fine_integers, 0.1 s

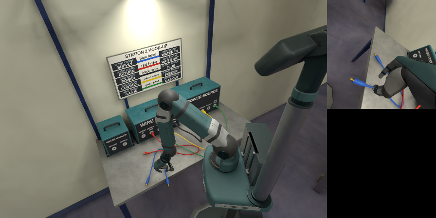R 400 -96 952, -23 -16 -96, 97 3 -24, 13, tips 16 27 123, 16 66 124, 6 44 73. Base. Camera 207 579 1977, 16 -79 -59, -99 -13 -10
39956,-9593,95164,-21126,-22117,4326,1268,1598,2711,12314,1628,6572,12422,641,4386,7283,0,0,0

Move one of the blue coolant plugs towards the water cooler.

38776,-8652,92173,-19876,-23990,5025,1068,1498,2211,12414,1528,7072,12522,641,4386,7383,-11,0,3
